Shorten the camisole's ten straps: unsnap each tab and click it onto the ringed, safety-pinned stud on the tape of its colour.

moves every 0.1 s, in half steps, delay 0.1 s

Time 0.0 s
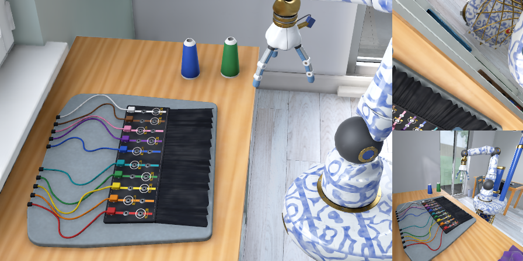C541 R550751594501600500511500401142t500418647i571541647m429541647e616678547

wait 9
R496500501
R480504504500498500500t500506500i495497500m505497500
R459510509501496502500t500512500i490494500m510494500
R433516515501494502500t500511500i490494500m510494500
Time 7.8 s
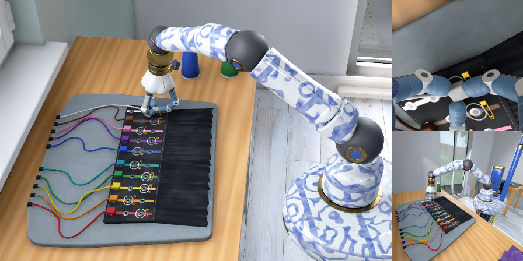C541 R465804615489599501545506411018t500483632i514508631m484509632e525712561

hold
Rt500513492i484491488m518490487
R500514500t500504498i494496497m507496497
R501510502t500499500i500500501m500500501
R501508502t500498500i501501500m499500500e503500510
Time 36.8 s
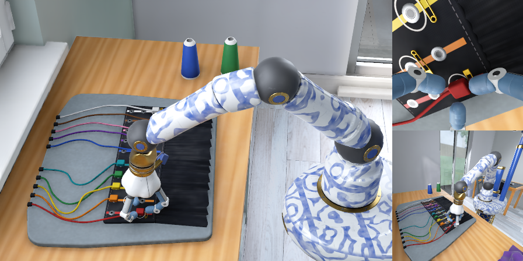C541 R460802517489599500545505411028t500477631i518511632m481511632e536697512

R469482522m499500500
R455488531
R444496536
R441500539
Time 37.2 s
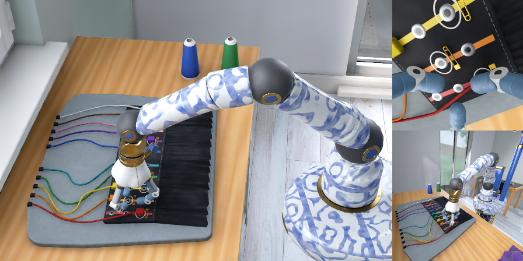C541 R452798522490599500545505411031t500476632i520512633m480512632e533699515

R450506534
R464512526
R481518514
R493520504t500503500i498498500m502499500
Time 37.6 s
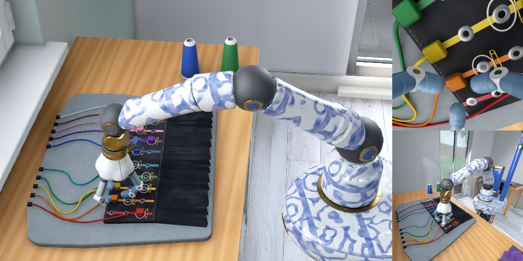C541 R443800528490600500545505411031t500476632i520512633m480512632e525706519

R500516500t500505500i496497500m504498500
R500510500m504498500
R500506500t500504500i496498500m504498500
Rt500503500i496498500m504498500
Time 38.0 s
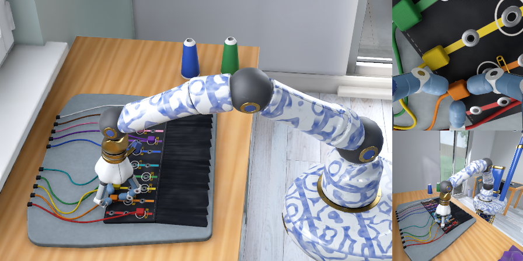C541 R443803529490599500545505411023t500481632i517509633m483510632e524708519

Rt500503500i496498500m499500500
Rt500501500i499500500m499501500
Rt500504497i492496494m509495495
R500500500t500509493i486492488m516491489
Rt500510493i485491488m517490488
hold
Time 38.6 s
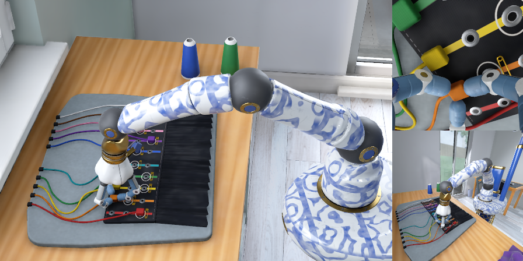C541 R443803529490599500545505411018t500483632i514508632m484509632e524708519

R500498500t500511493
R500492500i484491488
R500486500t500511492i484491487m517490487
R500482500t500513491i483490486m519489485
R504486501e504496492
R516492499t500513490i482490485m519489484
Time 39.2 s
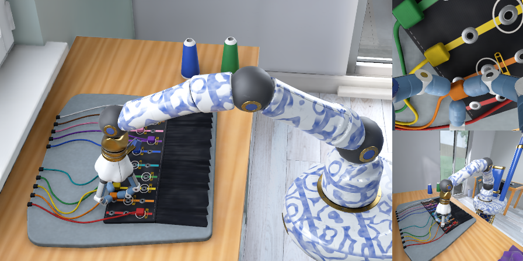C541 R443801529490599500545505411018t500483632i514508632m484509632e524707519

R533498498t500514490m520489484
R542504500t500514489i481490484
R539508498m520488483
R525506499m521488483
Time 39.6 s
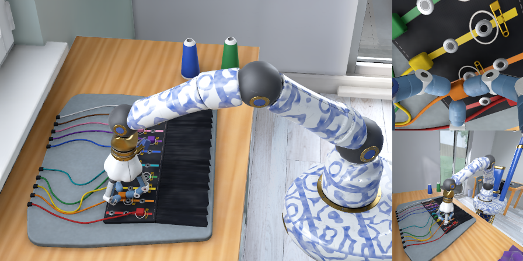C541 R449801528489599500545505411018t500483632i514508632m484509632e528703518

R510500499t500515489i480489483m521488482
hold
R500500500t500515488m522487481
hold
R500504500
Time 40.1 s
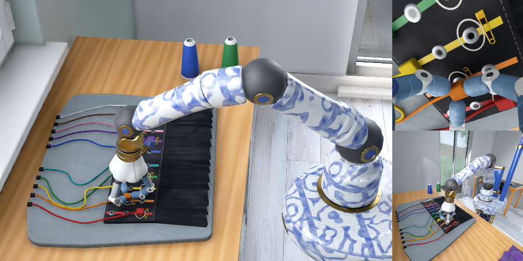C541 R452801528490599500545505411018t500483632i514508632m484509632e530701517

R500508500
R500512500
R500512500
R500514500
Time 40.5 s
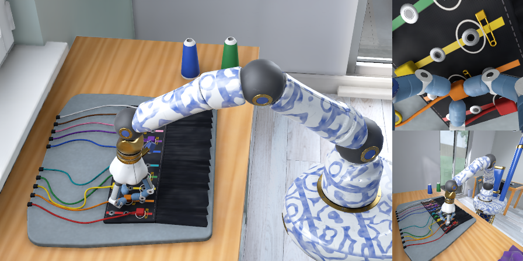C541 R452803528490599500545505411018t500483632i514508632m484509632e530702517

R500520500
R500522500
Rt500515489i479488482m522488482
hold
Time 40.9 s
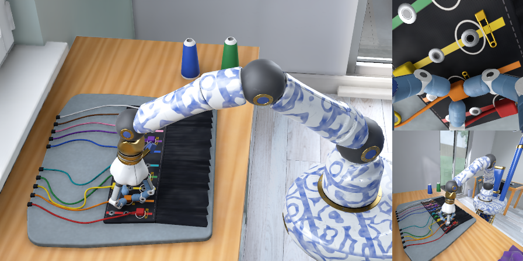C541 R452804528489599500545505411018t500483632i514508631m484509632e529702517

hold
R499514503t500508495i488494492m512493492
R499510503t500501500i499500500m501500500
R499506503t500499500i501500500m499500500
Rt500498500i501501500m499501500
R500500500t500497500i502501500m498501500
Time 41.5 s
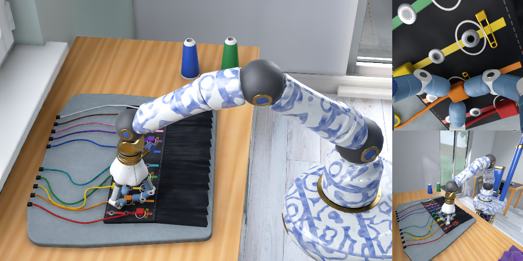C541 R452804528489599500545505411020t500482631i515508631m484509631e529702518

R500498500t500496500i503501500m497501500
R501490502t500496500i504502501m495502501
R499484503i504502501m497501501
R494478508t500498501i503502501m499501501
R487478519
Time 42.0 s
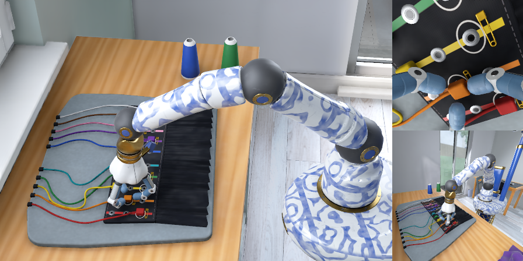C541 R452802528490599500545505411029t500477631i518510632m480511632e530701518

R477482534
R468492544i501501500
R468502544
R473512536
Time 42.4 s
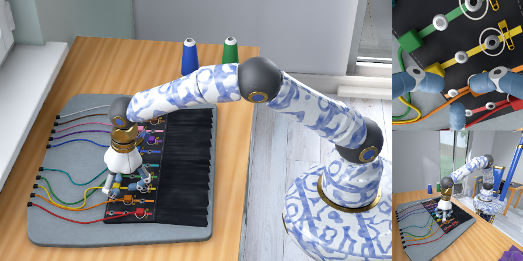C541 R447799534490599500545505411031t500476632i520511632m480511632e527703521

R485516519
R494520506t500503500i498499500m502499500
R500518500t500505500i496498500m504498500
R500512500m504498500
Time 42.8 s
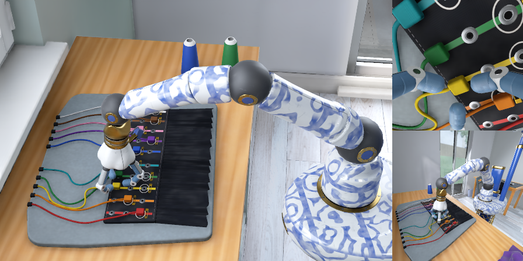C541 R443801539490599500545505411031t500476632i521512632m480511632e524707524

Rt500504500i496498500m504498500
Rt500503500i496498500m504498500
Rt500503500i496498500m499500500
Rt500499500i496498500m499500500
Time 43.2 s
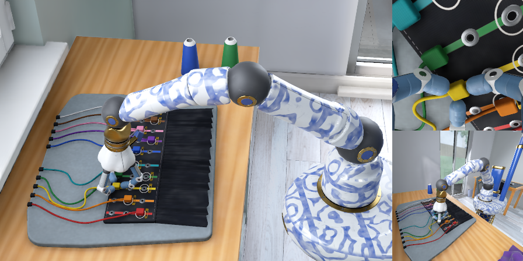C541 R443803539490599500545505411020t500482633i516509632m484509633e523708524

Rt500502499i497498498m504497498
Rt500508495i490494492m514492492
Rt500512492i485491487m517490487
Ri485492488m516491488
hold
R500494500
R500486500e502498493
R500482500t500512491i484491487m517490486
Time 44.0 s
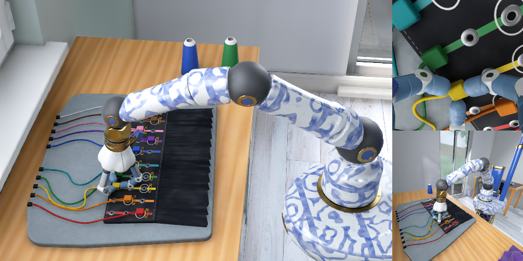C541 R443803539490599500545505411018t500483633i514508632m485509633e523708524

R504484501t500514490i482490485m519489484
R519494500m520488484
R537496499
R560498496
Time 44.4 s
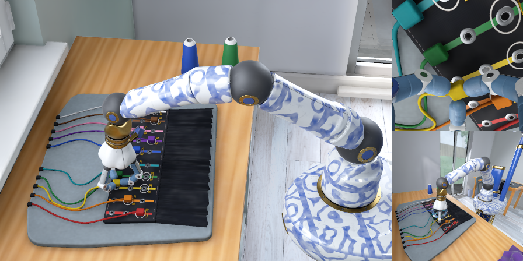C541 R445801539490599500545505411018t500483633i514508632m485509633e525706523

R572502494
R565504494t500515489i481489484m521488482
R549506497t500516488i480488483m522487481
R527506500
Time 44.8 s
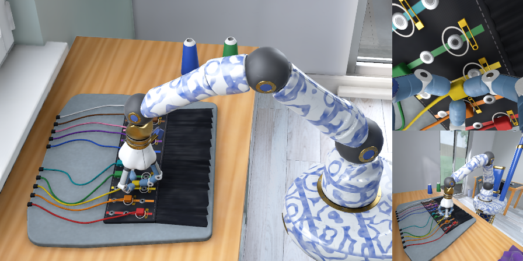C541 R456801538489599500545505411018t500483633i514508632m485509633e533697522

hold
hold
R500498500
hold
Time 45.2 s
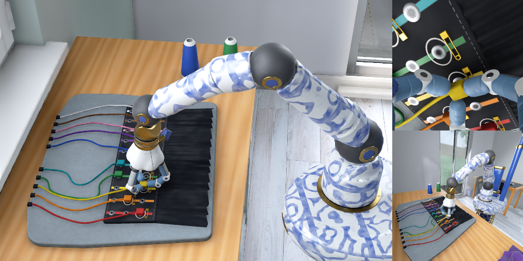C541 R461801538489599500545505411018t500483633i514508632m485509633e535695522

R500500500
R500504500
R500508500
R500510500
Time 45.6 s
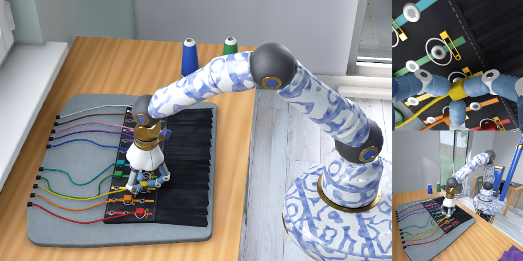C541 R461802538490599500545505411018t500483633i514508632m485509633e535695522

R500512500
R500516500
R500520500
R500520500
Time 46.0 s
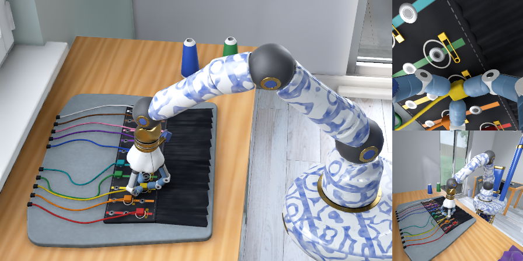C541 R461803538489599500545505411018t500483632i514508632m485509633e534696522

hold
hold
R500514500t500510494i487492491m515492490
R500508500t500502499i497498499m503498499
R500506500t500499500i500501500m499500500
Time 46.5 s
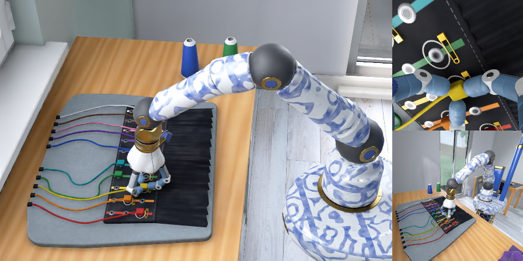C541 R461803538489599500545505411018t500482632i514508632m485509632e534696523

R501504502t500498500i501501500m499501500
R501500502t500497500i502501500m498501500
R498498501t500497500i503502500m497502500
R498490501t500496500i505503500m495503500
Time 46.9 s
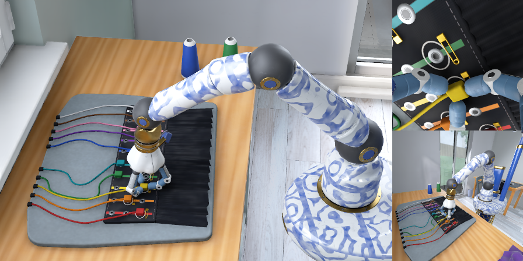C541 R461803538490599500545505411022t500480632i515509632m483510632e534696523

R499484503e504496492
R495478506i503502501m498501501
R486478509i502501501
R469484522
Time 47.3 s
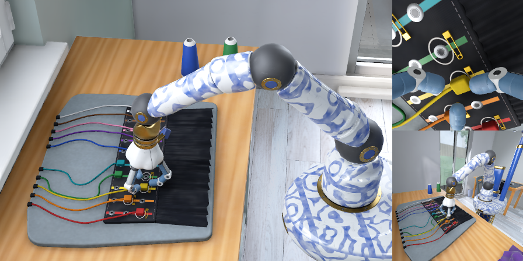C541 R460800539490599500545505411031t500477632i519511632m479512633e535695522

R455490531
R442496537
R441500539
R451506536
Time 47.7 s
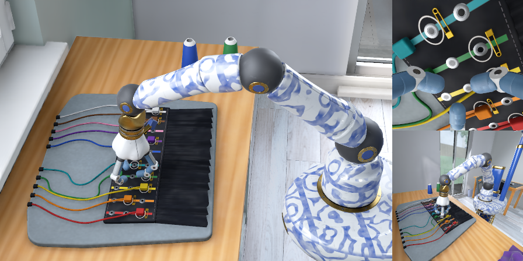C541 R450798545490600500545505411031t500476632i520512632m479512633e530700525

R464512526
R479518513
R493520504t500503500i498499500m503498499
R500516500t500505500i496498500m505497499
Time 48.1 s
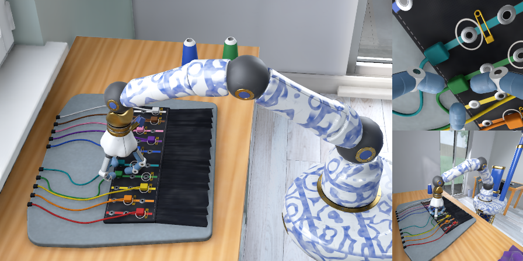C541 R444801550490600500545505411031t500477632i520512632m479512633e523707529

R500510500
Rt500504500i496498500m504498500
Ri496498500m504498500
Rt500503500i496498500m499500500
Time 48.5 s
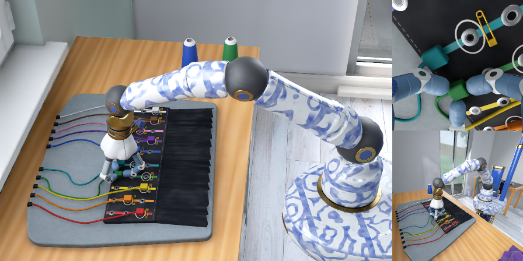C541 R444803550490599500545505411021t500482632i516509632m484509632e523708529

Rt500498500i496497500
Rt500502498i496498497m505497497
Rt500507495i490494492m512493492
Rm512493493
Rt500509495i489493491m514492491
Rt500511493i486491488m517490488
R500494500t500512493i485491488
R501486502
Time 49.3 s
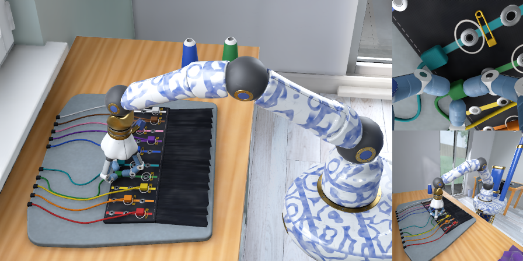C541 R444803550490599500545505411018t500482632i513508632m484509632e523708529

R501482502t500513491i483491486m519489485
R504484501t500514490i482490485m520488483
R518494498
R537496497t500515489i482490484m521488482
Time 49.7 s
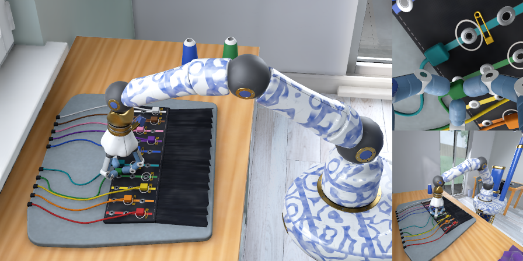C541 R444801550490599500545505411018t500482633i513508632m484509633e524707529

R559498494i481489484
R572502494m522487481e543456484
R566504496t500516488i481489483
R549506497i480489483m523487480
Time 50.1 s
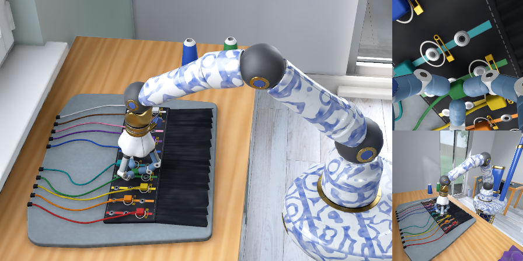C541 R457800549489599500545505411018t500482633i513508632m485509633e530699527

R527504500
hold
hold
hold
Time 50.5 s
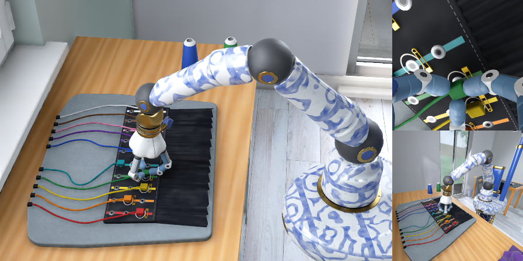C541 R462801549489599500545505411018t500483633i513508632m485509633e534695527

R500504500
R500508500
R500510500
R500512500
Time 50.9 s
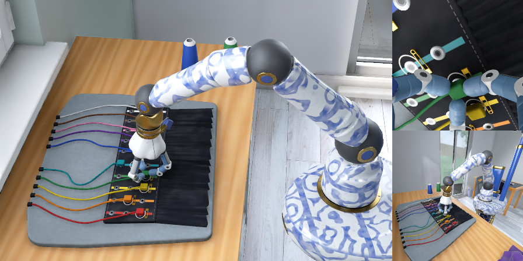C541 R462802549490599500545505411018t500483633i513508632m485509633e534696527

R500516500
R500522500
hold
hold
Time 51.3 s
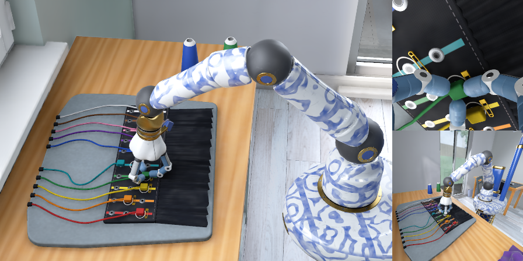C541 R462803549489599500545505411018t500483632i513508632m484509632e533696527

R498514501t500512492i484491488m518490487
R498510501t500504498i494496497m507496497
R498508501t500499500i500500501m500500501
R500504500t500498500i501500500m499500500
Rt500497500i502501500m498501500
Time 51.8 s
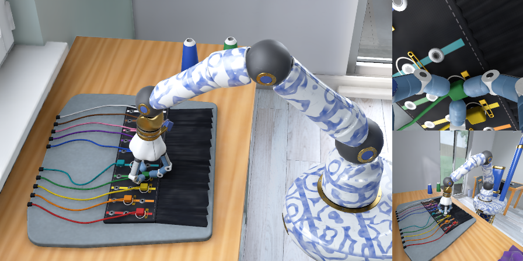C541 R462803549489599500545505411018t500482632i514508632m485509633e533696527

R498498501t500497500i502502500m497502500
R498492501t500496500i506504500m495503500
R499484503
R495478506t500498501
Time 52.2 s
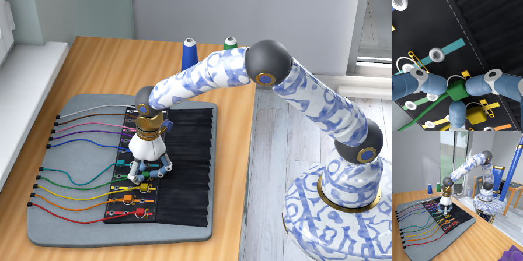C541 R462803549490599500545505411025t500479632i516510632m482511633e534696527

R487478510i502501501m499500500
R471484520
R455490531
R443496539
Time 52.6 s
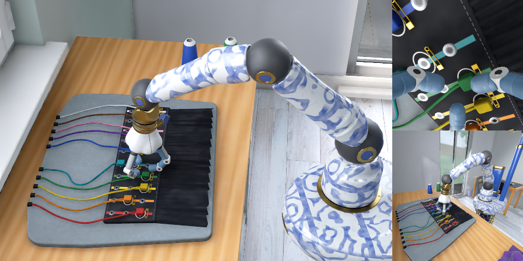C541 R459799551490599500545505411032t500476633i520512632m479512632e533696528

R439500540
R449506533
R464512526
R481518514
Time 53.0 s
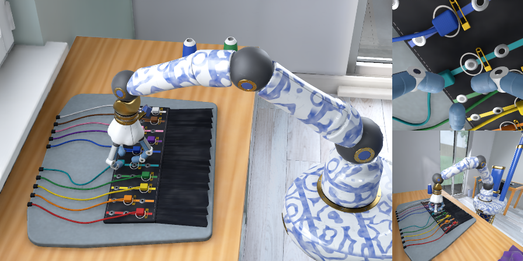C541 R448799558490600500545505411032t500476633i521512633m479512632e525705533

R493520504t500503500i498498500m502499500
R499516498t500506500i496497500m504498500
R500510500i496497500m504498500
R500506500t500504500i495498500m504498500
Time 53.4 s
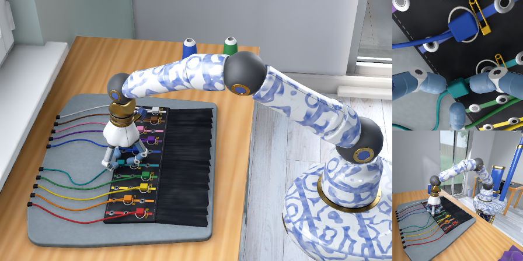C541 R444803560490599500545505411027t500479633i519511633m481511632e522709535

Rt500503500i495498500m504498500
Rt500503500i495498500m504498500
Rt500498500i495497500m500501500
Rt500503497i495497496m505497496
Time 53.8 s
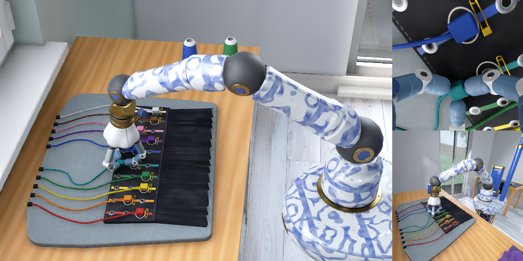C541 R444803560490599500545505411019t500483633i514508634m484509633e522709535

Rt500510493i488493489m513492490
Rt500515490i482490484m519489485
Rt500512492i486492488m516490488
R500498500m517490487
R500492500t500512492i485491487m517489487
R500486500t500513492
R500480500t500514491i483490486m519488485
R504486499t500515490i483490485m520488484
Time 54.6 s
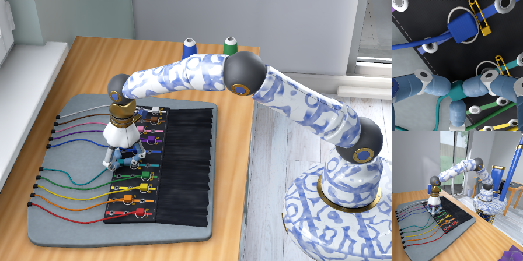C541 R444802560490599500545505411018t500483633i513507632m484509633e522708535

R518494498m522488482e511486488
R535498497t500515489i483490485m522488481
R542502500m523487480
R540506500
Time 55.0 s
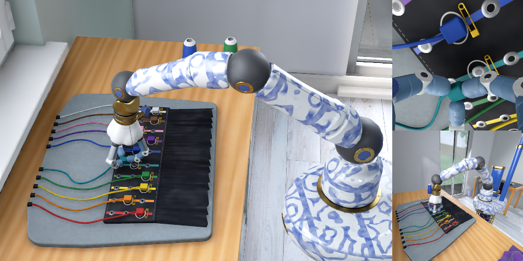C541 R447801560490599500545505411017t500483633i512507632m483509633e525705533

R525506499t500516488i482490484m523487479
Ri482489484
R502500499
hold
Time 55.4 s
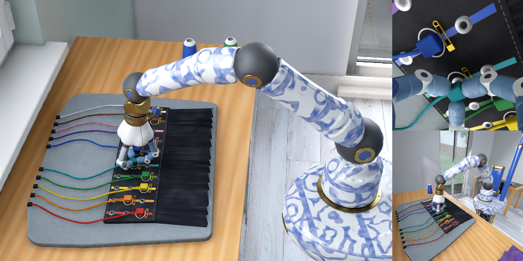C541 R453801560489599500545505411017t500483633i512507632m483509633e528701533

hold
R500504500
R502508499
R502510499i482490485m524486478
R500512500
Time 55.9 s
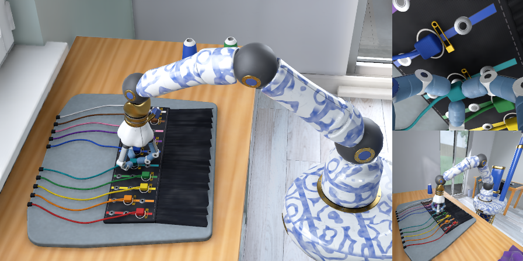C541 R454802560490599500545505411017t500483633i512507632m483509633e528702533

R498516501
R500520500
R500522500
Ri481489483m523487481
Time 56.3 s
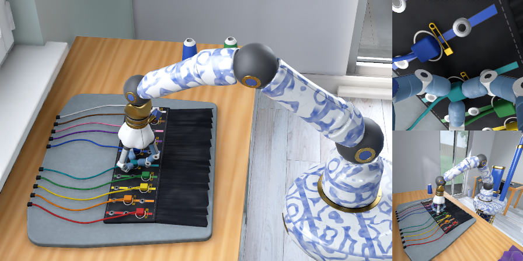C541 R454804560489599500545505411017t500483632i512507631m483509633e527702533

hold
hold
R498514501t500509495i490494493m513493492
R498510501t500499500i499500500m501500500
R498508501i501500500m499500500
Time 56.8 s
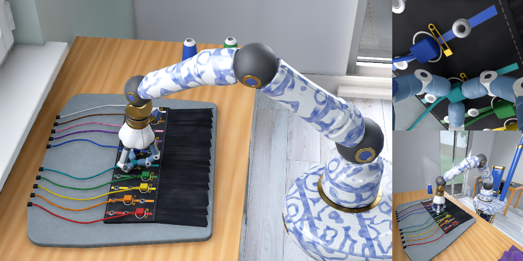C541 R454804560489599500545505411018t500483632i511507631m482509633e527702533

R500504500t500498500i502501500m499501500
R500500500t500497500i502501500m498501500
R500496500t500496500i503502500m497502500
R498490501t500492500i509505501m493504500
